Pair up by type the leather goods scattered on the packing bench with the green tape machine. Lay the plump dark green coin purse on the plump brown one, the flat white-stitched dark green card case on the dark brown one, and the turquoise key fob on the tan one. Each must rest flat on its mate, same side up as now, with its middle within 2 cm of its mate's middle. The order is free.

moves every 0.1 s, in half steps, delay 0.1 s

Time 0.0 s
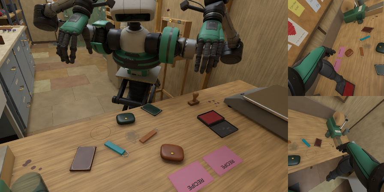C531 R445542389500600501471500404096t515488623i521606624m504606625r487607622l472604602e383520456 L550540380500600500528500596096t515512623i521394624m504394625r487393622l472396602e611545441

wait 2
Li501500500r500511501l500502501
Li502500500m501500500r500542494l502524507
Li502500500m502500500r502563467l506554496
Lr503550448l507561468
Ll505538455
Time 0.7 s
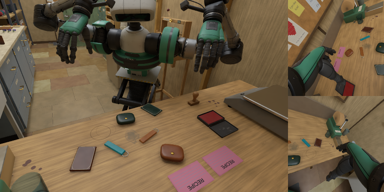C531 R445542389500600501471500404096t515488623i521606624m504606625r487607622l472604602e383520456 L551540380500600500528500596096t515512623i523395624m505394625r488450602l476438605e611545441

Ll501510466
Ll500499484
Lr500500495l500499494
L490514502500504500500
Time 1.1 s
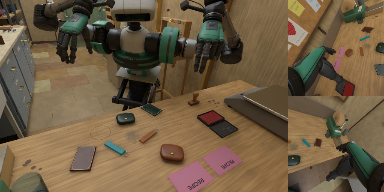C531 R445542389500600501471500404096t515488623i521606624m504606625r487607622l472604602e383520456 L551540380500600500528500596096t515512623i523394624m506394625r490460570l478461562e611545441

L476538503500510500500
L455554504500520500500
L432558505500530500500
L419554508500536500500
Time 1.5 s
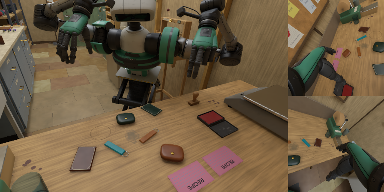C531 R445543389500600501471500404096t515488623i521606624m504606625r487607622l472604602e383520456 L545546380500600500535500594096t515512623i523394624m506394625r490460566l479461560e611548441

R499498502 L417550508499538502500
L415546507499538502500
L416546506499538502500
L416544506499538502500
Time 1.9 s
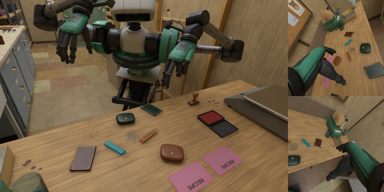C531 R445542389500600501471500404096t515488623i521606624m504606625r487607622l472604602e383520456 L526559381501600500562499579096t515512623i523394624m506394625r490460566l479461560e610538439

L417546508501538503500
L417548508501538503500e466436466
L416550506499538502500e458444455
L416556506499538502500e448448448
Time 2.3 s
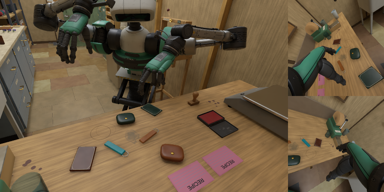C531 R445542389500600501471500404096t515488623i521606624m504606625r487607622l472604602e383520456 L508569383501600500581499558096t515512623i523394624m506394625r490460566l479461560e602524432

L416564506499536502500
L423572505499534502500
R500500500 L432582505499530502500
L451578504498522504500
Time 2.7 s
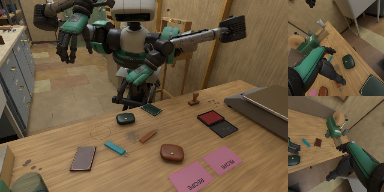C531 R445542389500600501471500404096t515488623i521606624m504606625r487607622l472604602e383520456 L491583384501600500593499536096t515512623i523394624m506394625r490460566l479461560e589516419

L474566502498512504500
L490542502
L497516501499502502500
hold
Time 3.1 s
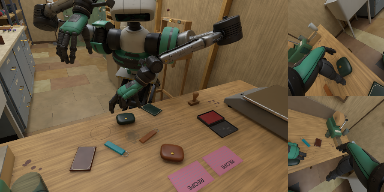C531 R445543389500600501471500404096t515488623i521606624m504606625r487607622l472604602e383520456 L486595384500600500596500528096t515512623i523394624m506394625r490460566l479461560e584517415

hold
L500502500
L498520499
L498540499
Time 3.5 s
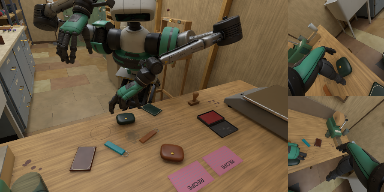C531 R445542389500600501471500404096t515488623i521606624m504606625r487607622l472604602e383520456 L486597384500600499596500527096t515512623i523394624m506394625r490460566l479461560e584518414

L499548497
L499544497
L500536500
L499526502
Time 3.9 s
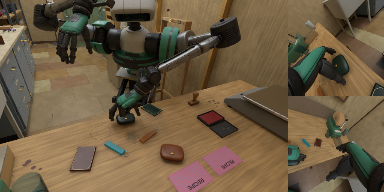C531 R445543389500600501471500404096t515488623i521606624m504606625r487607622l472604602e383520456 L485606384500600500596500528096t515512623i523394624m506394625r490460566l479461560e581519411

L499520502
L502514501
hold
L502506501
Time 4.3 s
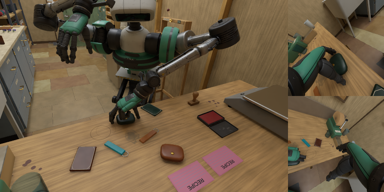C531 R445542389500600500471500404096t515488623i521606624m504606625r487607622l472604602e383520456 L485609384499600499596501528096t515512623i523394624m506394625r490460566l479461560e579519410

L500504500
hold
Lt500497501i500506501m500504501
L500500500t500495501i500508501m500506500
L502498501i501507500
Lt500496501i501505500m500506500
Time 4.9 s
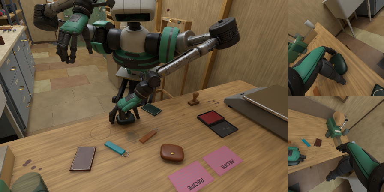C531 R445543389500600501471500404096t515488623i521606624m504606625r487607622l472604602e383520456 L485609384499600499596501528096t515510624i523400625m506395625r490460566l479461560e580520410

Lt500493500i500505500m500506500
Li500506500m500506500
Lt500495500i500506500m500506501
Lt500499500i500501500m500506501
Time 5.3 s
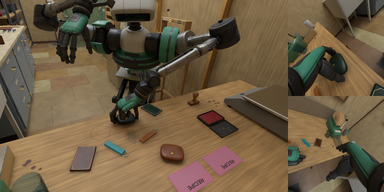C531 R445542389500600501471500404096t515488623i521606624m504606625r487607622l472604602e383520456 L486609384500600499596500528082t515503624i524408625m506403625r490460566l479461560e580519410

L500500500
Lm500505500
Lm500505500
Lm500505500
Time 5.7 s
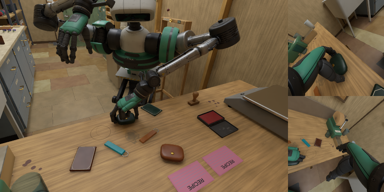C531 R445542389500600501471500404096t515488623i521606624m504606625r487607622l472604602e383520456 L485609384500600499596501528081t515503624i524408625m506407625r490460566l479461560e580519410

Lm500505500
Lt500497500i500502500m500501500
L500500500t500493501i500504500m500502500r500499499l500500499
L500496500t500488501i500506501m500504500r500500497l501500497
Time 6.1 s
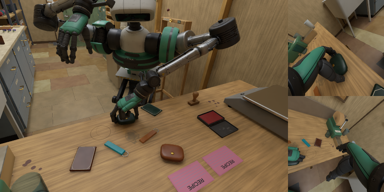C531 R445542389500600501471500404096t515488623i521606624m504606625r487607622l472604602e383520456 L485609384500600499596501528080t515503624i524408625m506408625r490460566l479461560e580519410

L500490500t500486501i499506501m500506500
L500478500i499507501r500500497l501499497
L500468500i499508500m500507500r500500497l501500497
L499456502r500500497
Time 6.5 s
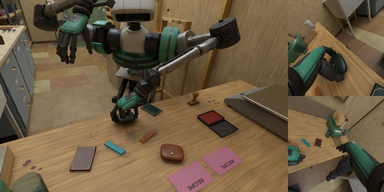C531 R445543389500600501471500404096t515488623i521606624m504606625r487607622l472604602e383520456 L486606384500600499596500528075t515499624i524409626m506409625r490460563l479460557e581519411

L499448502r500500497l500500498
L500462500
L500486500r500499497l500500498
hold
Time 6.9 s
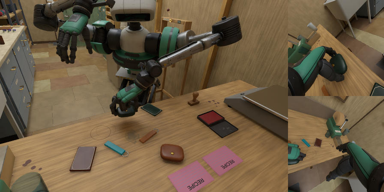C531 R445542389500600500471500404096t515488623i521606624m504606625r487607622l472604602e383520456 L486598384500600499596500528074t515499624i523411625m506411625r491460560l479460554e583518414

Ll500499498
L501496498r499499498
L509474491500502500500
L522452480500504500500
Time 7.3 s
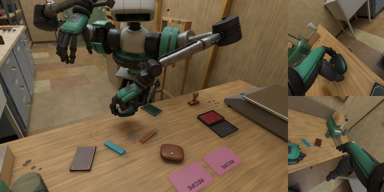C531 R445543389500600501471500404096t515488623i521606624m504606625r487607622l472604602e383520456 L486597383500600500596500527074t515499624i523411625m506411625r490459557l479460552e584518414

L541446460500510500500r500498499l500499499
L560450441500516500500
L570462431500518500500
L575474426500520500500
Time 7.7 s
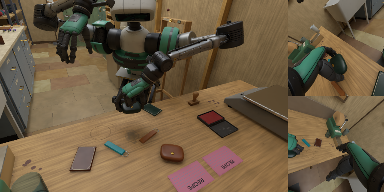C531 R445542389500600500471500404096t515488623i521606624m504606625r487607622l472604602e383520456 L496586374499600499598501519074t515499624i523411625m506411625r490457556l478459551e592524418

L576484424499520497500
L577490425499520497500
L577496425499520497500
L577502425500520500500
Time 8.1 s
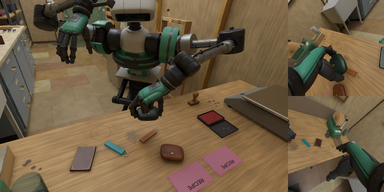C531 R445542389500600500471500404096t515488623i521606624m504606625r487607622l472604602e383520456 L512583358500600500600500505074t515499624i523411625m506411625r490457556l478459551e593529417

L576512424500520500500
L572520427498520499500
L554526445499516497500
L534528466499510497500
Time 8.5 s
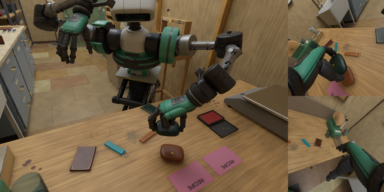C531 R445543389500600500471500404096t515488623i521606624m504606625r487607622l472604602e383520456 L527586343499600500599501490074t515499624i523411625m506411625r490457556l478459551e587531411

L517520484
L506506497498500499500
hold
hold
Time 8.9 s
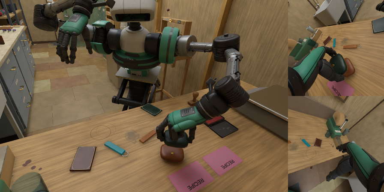C531 R445542389500600501471500404096t515488623i521606624m504606625r487607622l472604602e383520456 L531589340500600500599500487074t515499624i523411625m506411625r490457556l478459551e586532409

L500528500
L501556503
L501562503
L502546501
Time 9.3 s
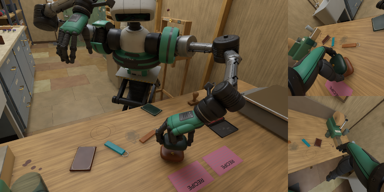C531 R445543389500600501471500404096t515488623i521606624m504606625r487607622l472604602e383520456 L531597340500600500599500487074t515499624i523411625m506411625r490457556l478459551e586535409

L499530502
L499518502
hold
L500502500
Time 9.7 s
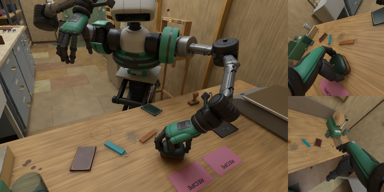C531 R445542389500600501471500404096t515488623i521606624m504606625r487607622l472604602e383520456 L531603340500600500599500487074t515499624i523411625m506411625r490457556l478459551e585537408

hold
hold
hold
Rr500499500
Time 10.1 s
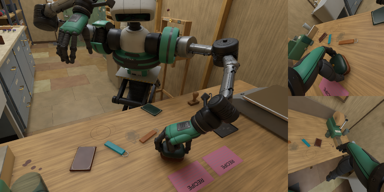C531 R445542389500600501471500404096t515488623i521606624m504606625r487607622l472604602e383520456 L531603340500600500599500487074t515499624i523411625m506411625r490457556l478459551e585537408

Ri501500500m501500500r500480501l501492504
Ri502500500m502500500r501448487l503463506
Ri502500500r502438457l507439486
Rr502459447l506447460
Rr502487462l504474456
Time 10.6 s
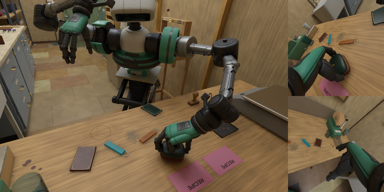C531 R445543389500600501471500404096t515488623i523605624m506606625r489544593l477551600e383520456 L531603340500600500599500487074t515499624i523411625m506411625r490457556l478459551e585537408

Rr501499488l500497474
Rr500500498l500500492
R502504501t500502501i500494501m500497500r500500497l500501495 Lt501491501i500504501m500504500
R516524504500502500500t500508501i500492501m500492500 Lt500497500i500501500m500501500
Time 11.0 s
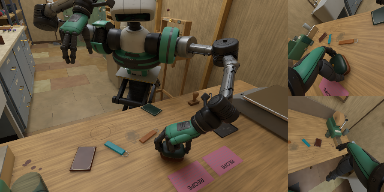C531 R445542389500600501471500404096t515488623i523606624m506606625r490540570l478539563e383520456 L531603340500600500599500487074t515499624i523411625m506411625r490457556l478459551e585537408

R534544509500506500500t500511501i501493501m500488500 Lt500501500i500499500m500499500
R560556515500510500500t500507501i501495500m500495500 L502498501t500502500m500499500
R580556519500514500500t500505500i500495500m500495500 L502496501t500502500i500498500m500498500
R592554523500516500500t500505501i500498500r500500499 L502488501t500502500i500498500m500498500
